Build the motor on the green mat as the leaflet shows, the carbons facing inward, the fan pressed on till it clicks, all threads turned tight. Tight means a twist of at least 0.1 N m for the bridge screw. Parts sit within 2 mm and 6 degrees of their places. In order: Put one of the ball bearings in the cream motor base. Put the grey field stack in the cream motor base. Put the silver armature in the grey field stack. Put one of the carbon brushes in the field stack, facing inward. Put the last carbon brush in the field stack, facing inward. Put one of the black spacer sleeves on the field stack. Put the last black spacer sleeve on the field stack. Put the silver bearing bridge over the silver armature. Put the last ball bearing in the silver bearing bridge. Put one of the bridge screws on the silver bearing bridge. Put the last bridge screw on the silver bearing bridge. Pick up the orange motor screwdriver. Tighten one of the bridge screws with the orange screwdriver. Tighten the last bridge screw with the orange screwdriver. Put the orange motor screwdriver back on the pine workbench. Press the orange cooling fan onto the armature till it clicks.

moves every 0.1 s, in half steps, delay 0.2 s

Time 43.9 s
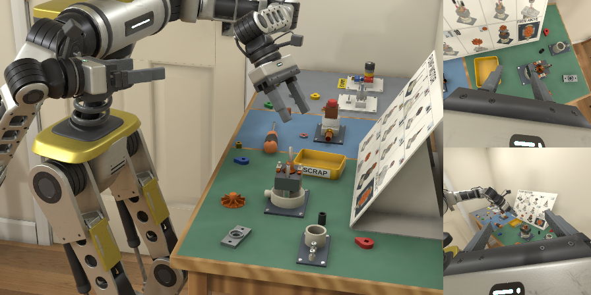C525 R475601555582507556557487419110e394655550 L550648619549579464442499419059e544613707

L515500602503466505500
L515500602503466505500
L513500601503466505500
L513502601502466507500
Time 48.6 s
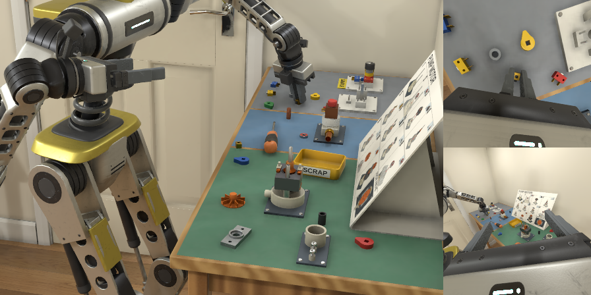C525 R475601555582507556557487419110e394655550 L563686740525593526573500432013e498602765

L500432487502508501500
L499418473502510501500
L497416456500514500500
L495422439500518500500
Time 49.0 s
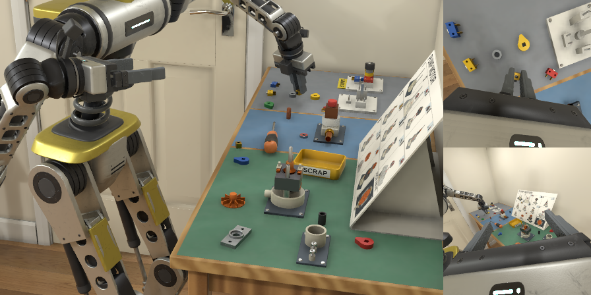C525 R475601555582507556557486419110e394655550 L563671737526593525569500428013e495600766

L494432425499518502500
L495442417499518502500
L496450409500520500500
L494458405500520500500
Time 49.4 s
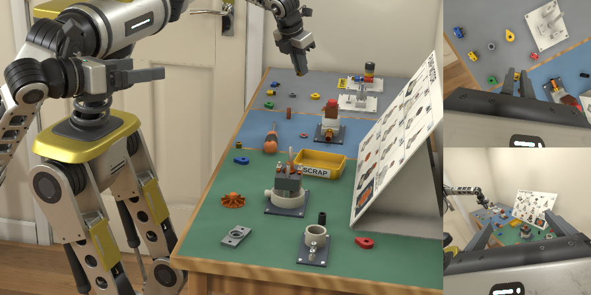C525 R475601555582507556557486419110e394655550 L562657724528593522560500420013e499601765

L491464403500518500500
Re499500502 L492470401500518500500e573508454
L494474400500518500500
L492476398500518500500
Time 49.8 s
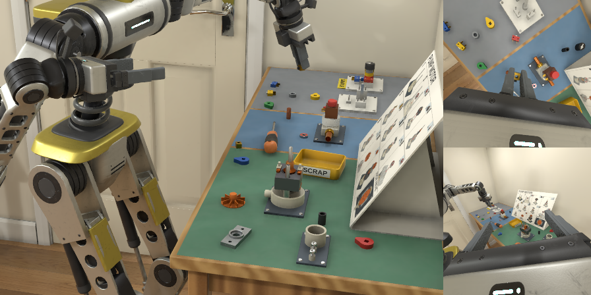C525 R475601555582507556556486419110e394655550 L560648702531593517548500412013e514604756

L491480400499518502500
L492482398499518502500
L492484398500518500500
L492486396498518499500e554480418
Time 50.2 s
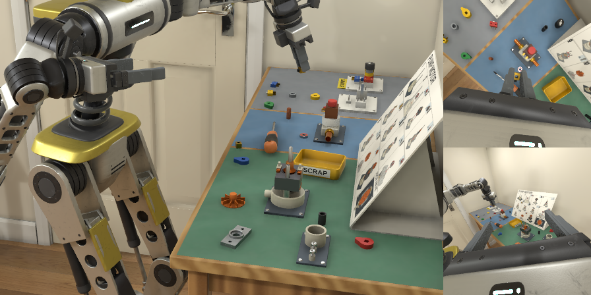C525 R475601555582507556556486419110e394655550 L558643680533594513535501406013e530605740

Re497498503 L492490396498518499500e543458419
L491492397500518500500e537464417
L491494397499520502500e528466415
L492494396499520502500e522470412
